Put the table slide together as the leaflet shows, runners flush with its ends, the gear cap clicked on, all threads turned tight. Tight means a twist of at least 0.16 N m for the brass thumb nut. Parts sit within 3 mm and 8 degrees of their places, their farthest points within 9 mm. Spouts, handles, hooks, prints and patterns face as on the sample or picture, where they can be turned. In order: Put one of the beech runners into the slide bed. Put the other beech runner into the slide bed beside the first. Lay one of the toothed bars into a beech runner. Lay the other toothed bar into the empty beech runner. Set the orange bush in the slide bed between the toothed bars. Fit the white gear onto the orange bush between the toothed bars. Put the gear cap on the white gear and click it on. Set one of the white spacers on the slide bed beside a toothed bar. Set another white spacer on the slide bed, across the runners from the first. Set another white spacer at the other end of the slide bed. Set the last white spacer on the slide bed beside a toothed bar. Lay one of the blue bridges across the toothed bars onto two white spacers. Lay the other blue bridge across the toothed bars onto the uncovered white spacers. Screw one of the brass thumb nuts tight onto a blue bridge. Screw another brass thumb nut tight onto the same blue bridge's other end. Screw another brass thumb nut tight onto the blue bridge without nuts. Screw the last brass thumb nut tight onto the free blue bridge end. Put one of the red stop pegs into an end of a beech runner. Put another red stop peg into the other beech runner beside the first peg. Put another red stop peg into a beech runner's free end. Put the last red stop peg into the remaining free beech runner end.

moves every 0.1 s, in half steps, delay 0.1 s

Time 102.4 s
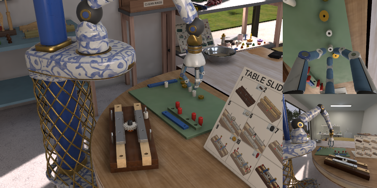C525 R550651587500600500593500463023t500481647i517510646m483509647e506522605

R502530501
R500526500
R500518500
R500514500
hold
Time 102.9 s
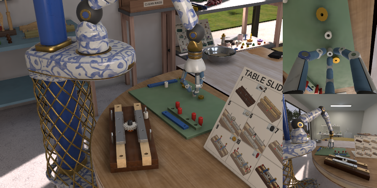C525 R550658587500600500593500463023t500481647i517510646m483509647e509527604

hold
hold
Rt500505500i496498500m505498500
hold
Rt500505500i496498500m505497500
Rt500505500i496498500m505497500
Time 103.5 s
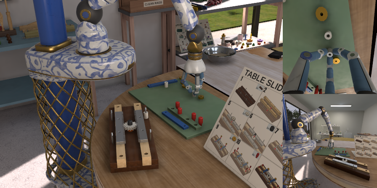C525 R550658587500600500593500463016t500485647i514508647m487508647e509527603

Rt500501500i496498500m501499500
Rt500502499i497499499m504498498
Rt500505497i493496496m508495495
Rt500509496i490494494m512493493
Rt500509496i490494494m512493493
hold
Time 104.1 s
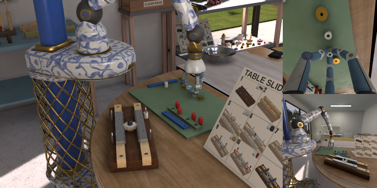C525 R550658587500600500593500463012t500486647i512507646m488507647e509527603

Rt500508496
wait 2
R494492495
R484482487
R462474472
R441470457
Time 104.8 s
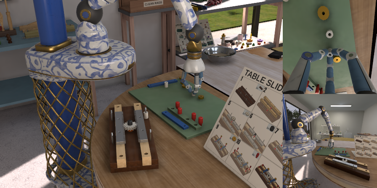C525 R548656585500600500593500463011t500487646i512507646m488507647e506524602

R425468444500498500500
R415470437
R412472435499498502500
R411472433
R409472432
